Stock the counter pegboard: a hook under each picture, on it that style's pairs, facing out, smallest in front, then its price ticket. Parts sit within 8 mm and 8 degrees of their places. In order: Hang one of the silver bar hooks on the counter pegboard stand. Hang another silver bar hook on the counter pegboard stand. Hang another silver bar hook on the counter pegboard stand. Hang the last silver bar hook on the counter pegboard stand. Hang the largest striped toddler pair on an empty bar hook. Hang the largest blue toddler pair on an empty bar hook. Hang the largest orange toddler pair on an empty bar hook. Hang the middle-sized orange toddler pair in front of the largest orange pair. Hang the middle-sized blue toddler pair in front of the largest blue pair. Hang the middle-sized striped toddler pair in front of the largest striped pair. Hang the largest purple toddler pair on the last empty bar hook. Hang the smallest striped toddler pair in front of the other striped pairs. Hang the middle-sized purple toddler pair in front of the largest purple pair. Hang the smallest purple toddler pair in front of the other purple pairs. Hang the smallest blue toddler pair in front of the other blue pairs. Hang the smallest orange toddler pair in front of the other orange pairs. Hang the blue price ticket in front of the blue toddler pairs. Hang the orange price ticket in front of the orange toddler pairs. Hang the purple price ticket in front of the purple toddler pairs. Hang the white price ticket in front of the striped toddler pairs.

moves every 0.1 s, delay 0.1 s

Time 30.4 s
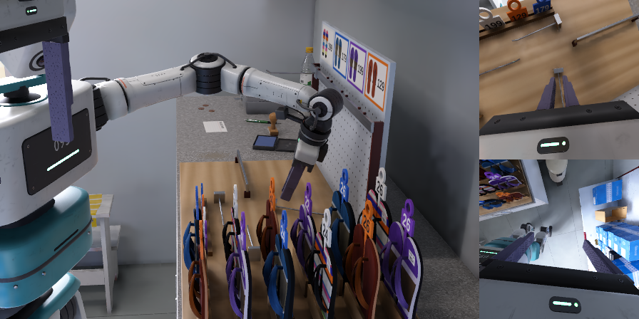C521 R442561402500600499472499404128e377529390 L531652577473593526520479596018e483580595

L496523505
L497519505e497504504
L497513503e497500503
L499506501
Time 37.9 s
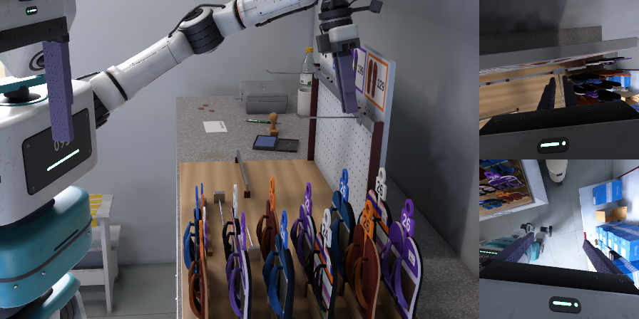C521 R442561402500600499472499404128e377529390 L560588547519596479508477403018e481552580

L468500510500522503500e489499522
L460504512501527504500
L457507511502530505500
L456513510502531503500
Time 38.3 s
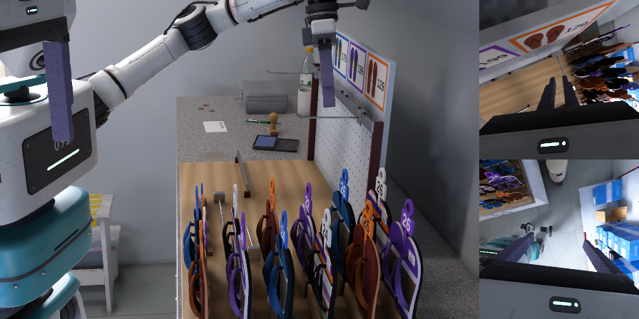C521 R442561402500600499472499404128e377529390 L547587552509597476480478405018e476552589

L456520509501529501500
L463531506499522498500
L473540502497515494500
L484547497495507491500
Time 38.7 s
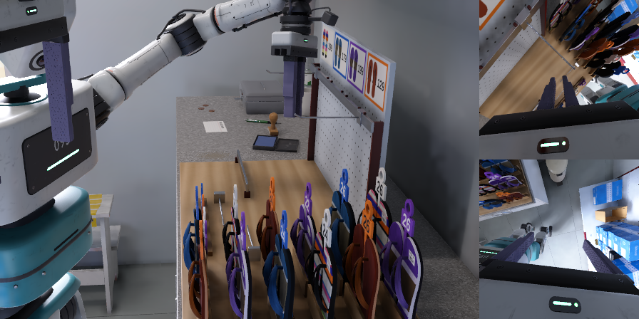C521 R442561402500600499472499404128e377529390 L529596555499597477443480420018e469560604

L491550493494503490500
L492549488493506489500
L489547485493512488500
L484542482494520488500
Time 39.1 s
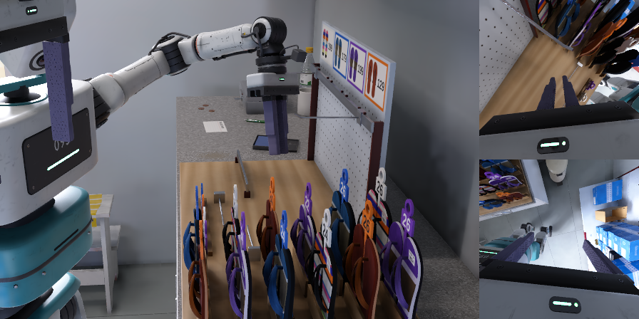C521 R442561402500600499472499404128e377529390 L524618553511594468432484429018e459575618

L481537481495526489500
L481533480495528490500
L481531479494528491500
L483532478495526493500
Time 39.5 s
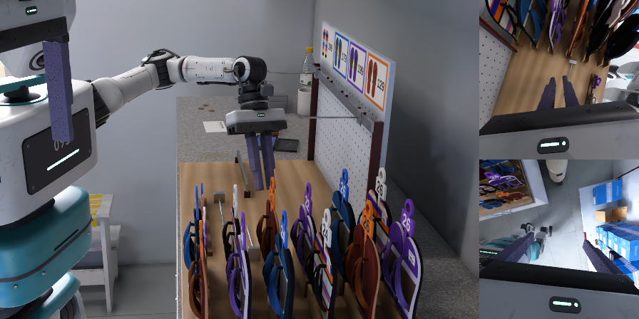C521 R442561402500600499472499404128e377529390 L516635544513589456409493459018e451585623

L487533478495522494500
L492527482497514497500e508498495
L496519487499506499500e508495496
L500509493499502499500
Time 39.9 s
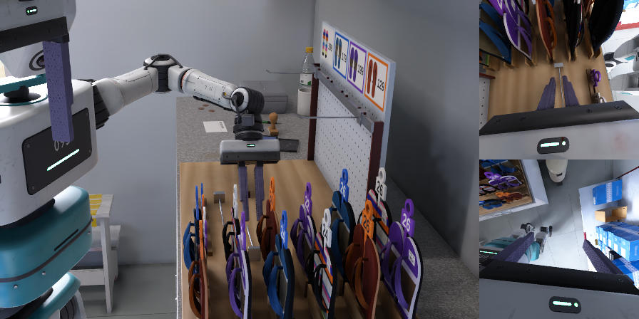C521 R442561402500600499472499404128e377529390 L510649535505585447401499490018e452586623

L500504498
L500501500
hold
hold
